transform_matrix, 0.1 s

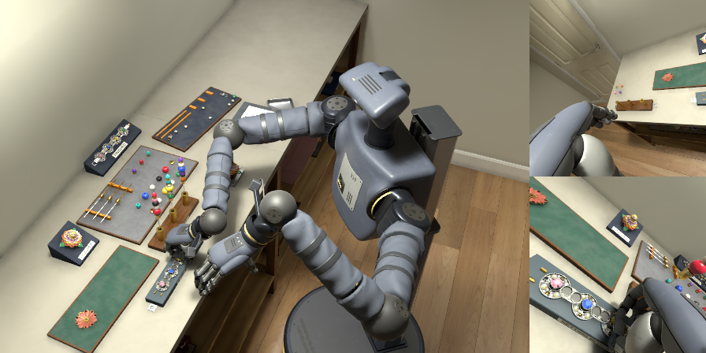R 602 -56 25, 4 -2 -100, 79 -61 4, 0, tips 17 41 105, 19 51 106, 7 44 66, -9 40 59, -21 40 53. L 530 301 374, 0 0 -100, -100 0 0, 96, tips 15 12 123, 21 -106 124, 4 -106 125, -13 -107 122, -28 -104 102. Base. Camera 676 1073 1420, -20 -69 -69, -96 27 1
right matrix: 0.612 0.790 0.038 0.602 0.791 -0.611 -0.019 -0.056 0.008 0.042 -0.999 0.025; gripper: 0.000; thumb: 0.017 0.041 0.105; index: 0.019 0.051 0.106; middle: 0.007 0.044 0.066; ring: -0.009 0.040 0.059; little: -0.021 0.040 0.053
left matrix: 0.001 -1.000 0.000 0.530 -1.000 -0.001 -0.001 0.301 0.001 0.000 -1.000 0.374; gripper: 0.096; thumb: 0.015 0.012 0.123; index: 0.021 -0.106 0.124; middle: 0.004 -0.106 0.125; ring: -0.013 -0.107 0.122; little: -0.028 -0.104 0.102
base: 0.000 0.000 0.000

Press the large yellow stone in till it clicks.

right matrix: 0.611 0.791 0.029 0.601 0.792 -0.611 -0.022 -0.057 0.000 0.036 -0.999 0.027; thumb: 0.019 0.044 0.102; index: 0.020 0.049 0.104; middle: 0.007 0.043 0.069; ring: -0.010 0.040 0.061; little: -0.021 0.040 0.055
left matrix: 0.000 -1.000 -0.001 0.531 -1.000 0.000 -0.001 0.301 0.001 0.001 -1.000 0.374
